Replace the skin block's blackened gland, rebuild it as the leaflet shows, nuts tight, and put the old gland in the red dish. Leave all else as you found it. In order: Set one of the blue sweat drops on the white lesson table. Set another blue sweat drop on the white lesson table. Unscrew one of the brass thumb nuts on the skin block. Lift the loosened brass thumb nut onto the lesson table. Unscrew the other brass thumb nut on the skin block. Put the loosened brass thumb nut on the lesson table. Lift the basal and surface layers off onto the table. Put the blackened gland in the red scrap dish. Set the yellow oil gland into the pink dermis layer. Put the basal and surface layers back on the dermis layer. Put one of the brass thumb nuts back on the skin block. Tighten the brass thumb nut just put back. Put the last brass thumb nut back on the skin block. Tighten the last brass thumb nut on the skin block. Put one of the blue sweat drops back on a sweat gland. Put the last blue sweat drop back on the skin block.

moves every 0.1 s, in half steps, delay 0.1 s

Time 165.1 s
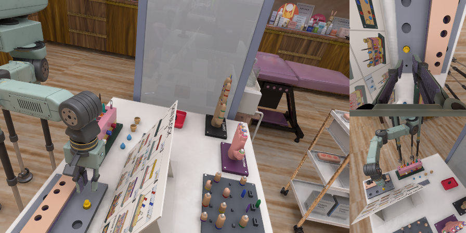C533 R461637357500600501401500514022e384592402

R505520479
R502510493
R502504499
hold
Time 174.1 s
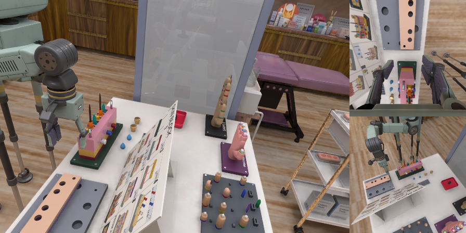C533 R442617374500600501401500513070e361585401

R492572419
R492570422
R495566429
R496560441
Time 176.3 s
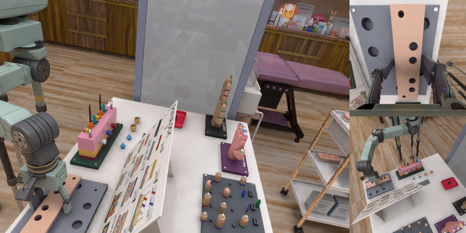C533 R439646349500600500401500514072e364598398

R500500500500500500475
hold
hold
hold
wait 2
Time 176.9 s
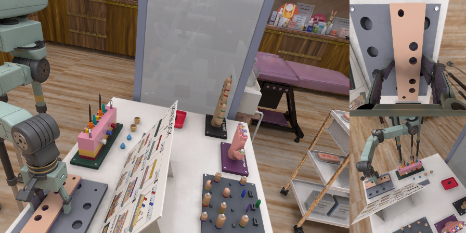C533 R439647349500600500401500514064e364599398

hold
hold
hold
hold
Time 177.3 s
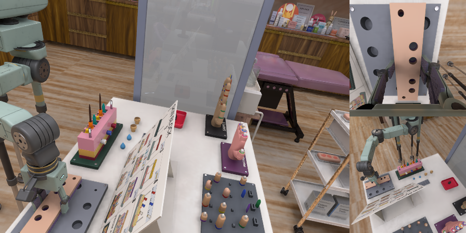C533 R439646349500600500401500514056e364599398

R500498500
R500490500
R501474502
R507446510
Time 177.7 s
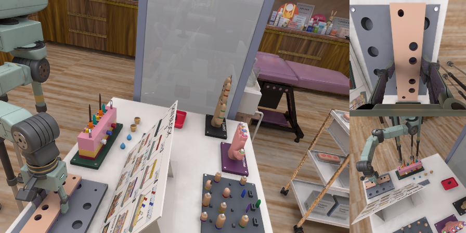C533 R439644349500600500401500514056e365597398

R515424517
R525410531
R530412545
R535420558
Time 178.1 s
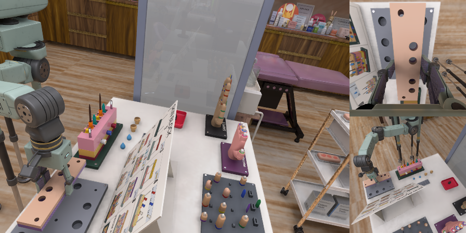C533 R444627356500600500401500514056e369588400

R537428567
R535434578
R533440585
R528448586
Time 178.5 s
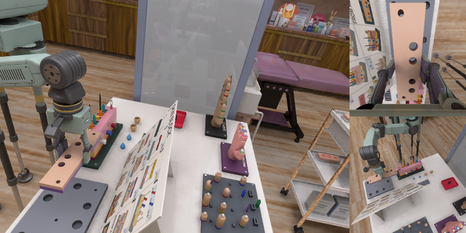C533 R451614369500600499401500514056e372582402

R525452591
R517456597
R512460601e502482509
R505464601
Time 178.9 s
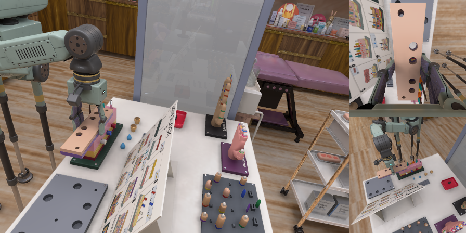C533 R456604389500600499401500514056e373576405

R499470600
R489472603
R483476602e492490503
R477486594e492498499
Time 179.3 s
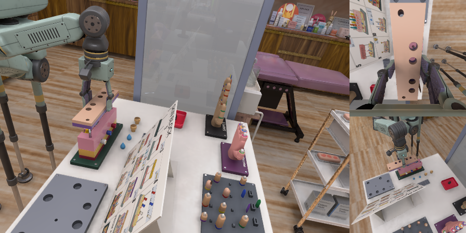C533 R455598411500600499401500514056e371571407

R474498583
R480506557
R488510534
R493510515
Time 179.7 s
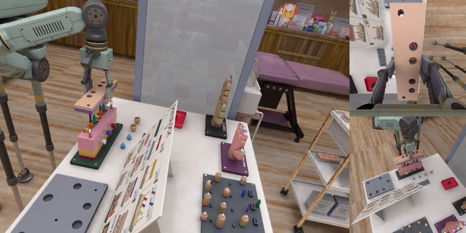C533 R450598427500600499401500514056e369570407

hold
hold
hold
R499506498
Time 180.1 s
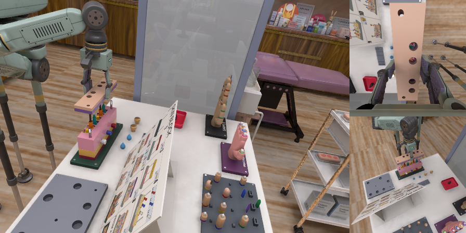C533 R450599428500600500401500514056e368571407

R499514498
R500530500
R500544500
R500554500
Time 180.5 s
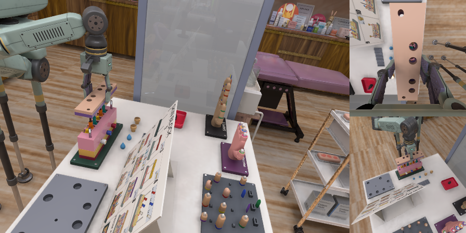C533 R450605428500600500401500514056e367574406

R500554500
R500544500
R500530500
R500518500
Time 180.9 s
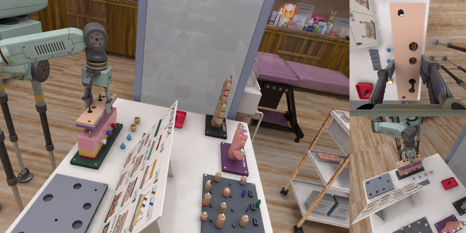C533 R450615427500600500401500514056e366578404

R500508500
R500502500
hold
hold
R500504500
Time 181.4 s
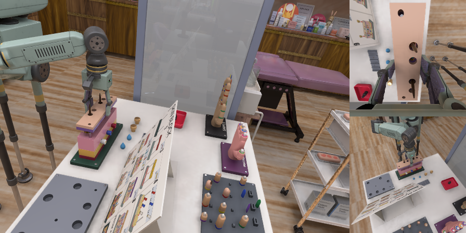C533 R450616427500600500401500514056e366578403

R500508500
R499516498
R497522500
R500528500e500520493
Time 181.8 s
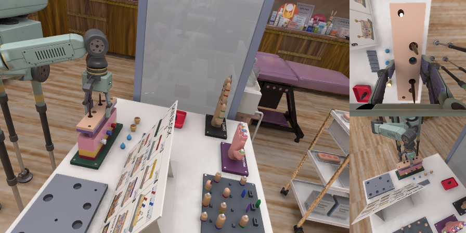C533 R450620427500600500401500514056e365580403

R501526502
R500520500
R500510500
R500504500
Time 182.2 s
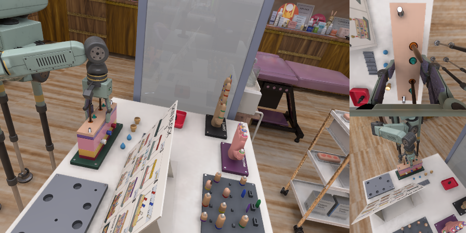C533 R450624427500600500401500514056e365583402

hold
hold
R500502500500498500516
hold
R500502500500500500500
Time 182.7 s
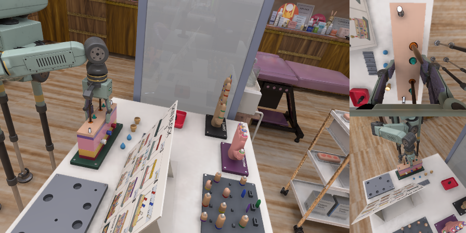C533 R450624427500600500401500513059e366583402

hold
hold
hold
R500494500
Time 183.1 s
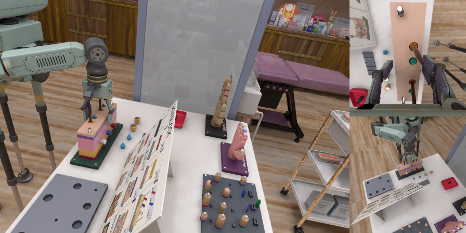C533 R450624427500600500401500514072e365583402

R500484500
R500466500
R501442502
R506422505500500500495
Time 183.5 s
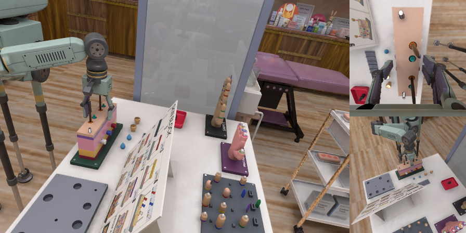C533 R450617427500600500401500514072e366579403

R511412512
R523416521500500500490
R536430533
R550458545500500500494
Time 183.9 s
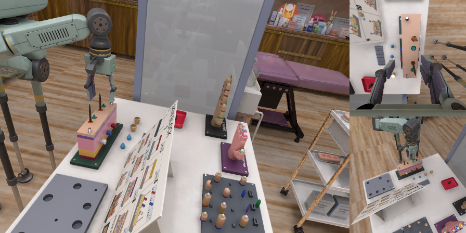C533 R455600432500600500401500514062e373570408

R557498555
R561534557500500500491e567506513
R559558553
R556574549500500500491
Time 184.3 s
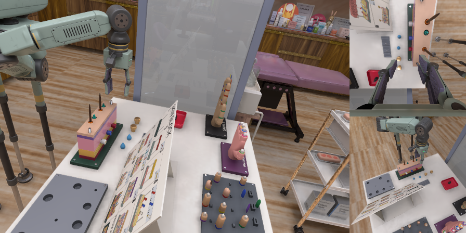C533 R467605443499600500401499514049e387569412

R546580543
R539588536500500497494
R531596529
R524598522
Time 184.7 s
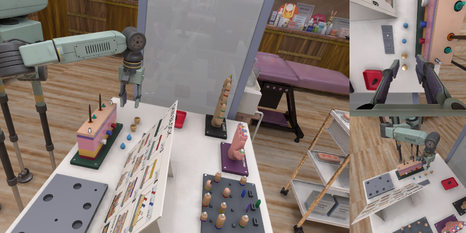C533 R475620451500600500401500514040e394573412

R517594517e522546489
R512582509
R506562505
R501540502
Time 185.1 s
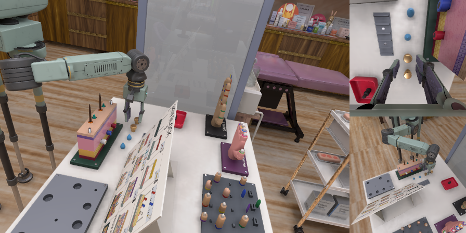C533 R479640454500600500401500514040e400583410

R500518500500500500500
R500506497
R500502500
hold
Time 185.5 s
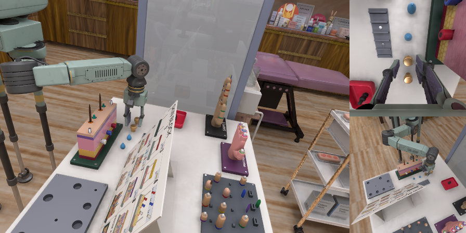C533 R479643454500600500401500514040e400585410

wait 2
R500502500
R500508500
R500516500
R500520500
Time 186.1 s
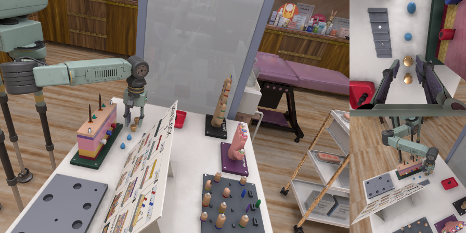C533 R479644454500600500401500514040e400585410

R500518500
R500514500500500500482
hold
hold
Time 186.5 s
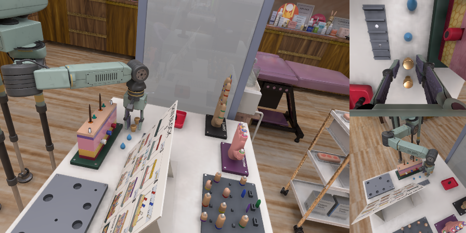C533 R479648454500600500401500514039e400587409

hold
hold
hold
R500498500500498500500
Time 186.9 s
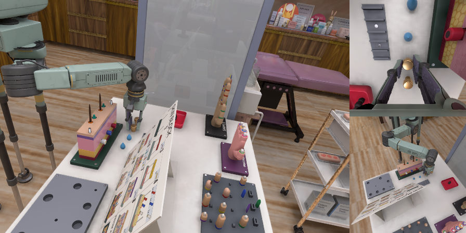C533 R479648454500600500401500514025e400587409

R500492500500492500500
R500484500500480500500
R499472498500454500500
R498462497500428500500
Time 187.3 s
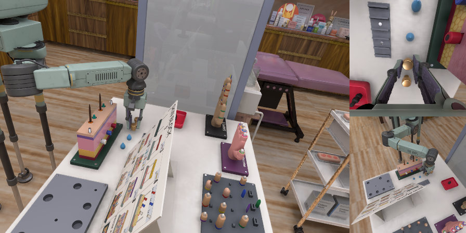C533 R479645454500600500400500497025e400586409

R498460497500408500500
R496464498500400500500
R496468498500394500500
R493470498500396500500e505518496
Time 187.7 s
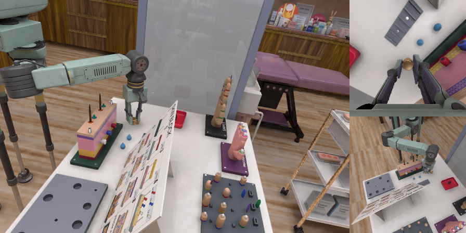C533 R478637453500600500421500438025e400587409

R493472498500396500500
R493472498500394500500e497496500
R492474499500396500500e494484502
R490472497500394500500e496492501
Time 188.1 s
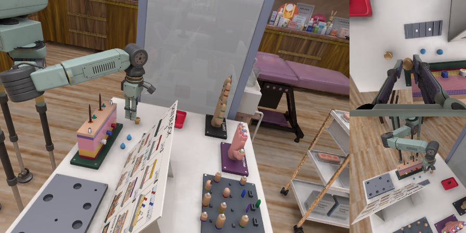C533 R477630453500600500496500400025e400588408

R490476497500394500500e491482502
R490476497500394500500e491484502
R489476498500394500500e496492501
R486476498500392500500e490488500
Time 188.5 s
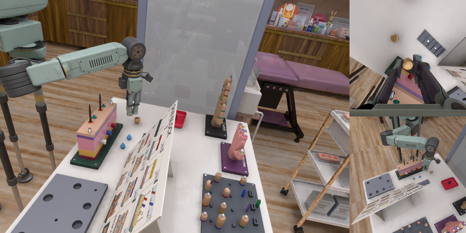C533 R474625452500600500568500427025e398586408

R486476498500394500500e492492499
R486476498500396500500e492492499
R486478498500392500500e490490500
R484478499500394500500e493492500
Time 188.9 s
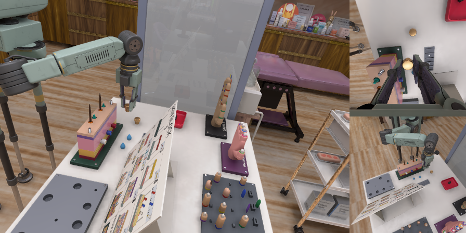C533 R471620452500600500600500497025e396584408

R484478499500394500500e487488499
R483478497498392501500e487488499
R482476499500394500500e484486499
R480478500500396500500e489498496
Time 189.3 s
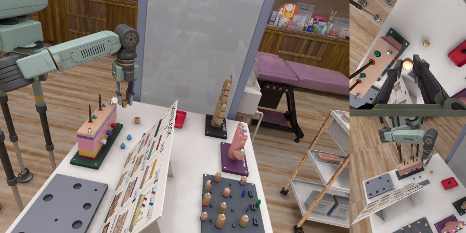C533 R468615451500600500573500568025e393581408

R477478499500396500500e483492497
R473478497500392500500e485498496
R469476498500398500500e478490497
R467480499500408500500e475494493
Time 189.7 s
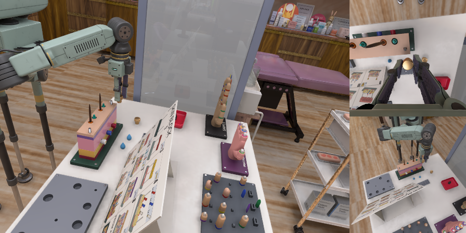C533 R462611451500600500505500600025e389580407

R467490499498434501500e481504491
R470500500498460501500e486514491
R483506500501482502500e490512493
R493504500501494502500
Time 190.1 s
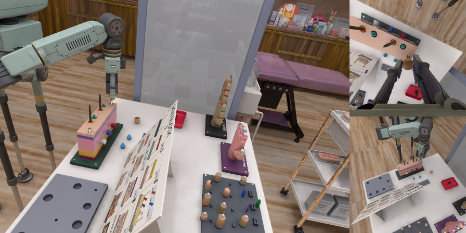C533 R456610451500600500471500596025e385582405

R499502498
hold
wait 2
R501504502500496500500
R500508503500492500500
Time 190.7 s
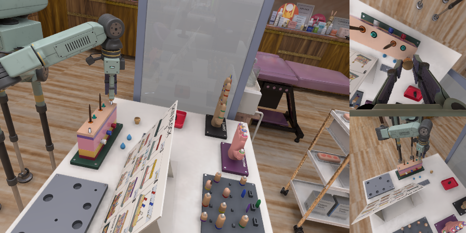C533 R456610451500600500471500596025e385582405

R500516503500484500500
R500520500500480500500
R500518500500482500500
R500512500500492500500
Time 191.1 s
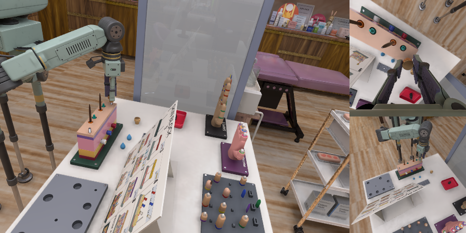C533 R456614451500600500460500591025e386586404

R500506500500526500500
R500502500500564500500
R500502500500590500500
R500502500500602500500e471452511
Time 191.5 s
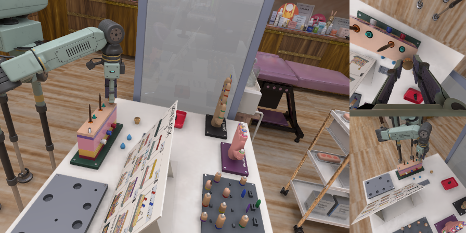C533 R456615451500600500486500599025e384582405

R500502500500610500500
R500502500500610500500
R500502500500612500500e488472511
R500502500498608501500e498496501
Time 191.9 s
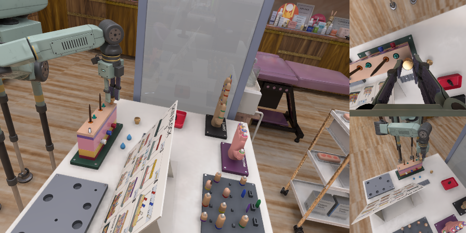C533 R456615451500600501562500578025e379573408

R500502500498608501500e500498500
R500502500500610500500e502502499
R500502500500608500500e498498501
R500502500500612500500e498498501
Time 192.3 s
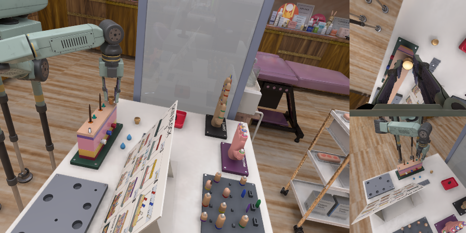C533 R456615451500600500600500510025e379573408

R500502500500612500500e503508498
R500502500500610500500e502502499
R500502500500612500500e501498502
R500502500500610500500e501500502
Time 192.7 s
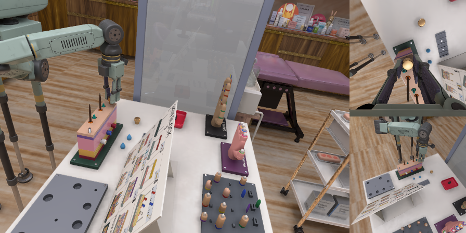C533 R456615451500600500575500434025e379573408

R500502500500610500500e500496503
R500502500500610500500e501498502
R500502500500612500500e506506498
R500502500501608502500e503500500
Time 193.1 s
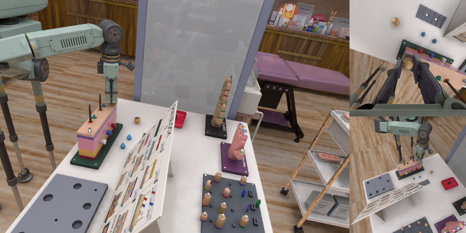C533 R456615451501600500504500400025e379573408

R500502500500610500500e500500500
R500502500500608500500e497496502
R500502500500596500500e502504499
R500502500500574500510
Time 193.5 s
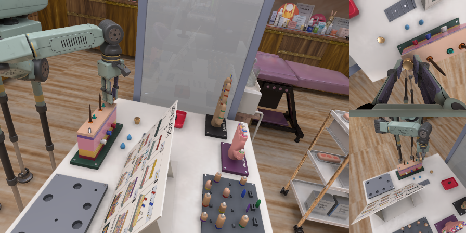C533 R456615451500600500432500427025e379572408

R500502500500526500509
R500500500500476500500e510518493
R500500500501428502500
R502500499501396502500
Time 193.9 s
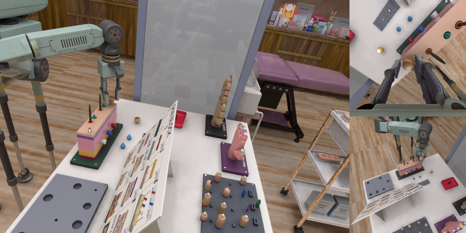C533 R456615451500600500427500431034e380576406

R502500499500384500500e522538489
R500500500500382500500e511520495
R498500501500380500500e500500500
R500500500500380500500e500500500
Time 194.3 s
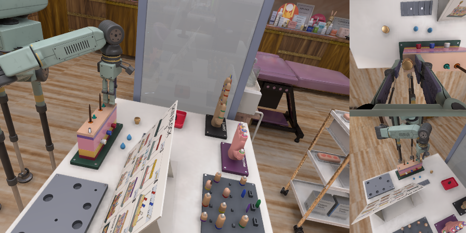C533 R456615451500600500504500400034e383581405

R500498500500380500500e502504499
R501500502500378500500e497498500
R500500500500378500500e496494501
R500500500500380500500e499502498
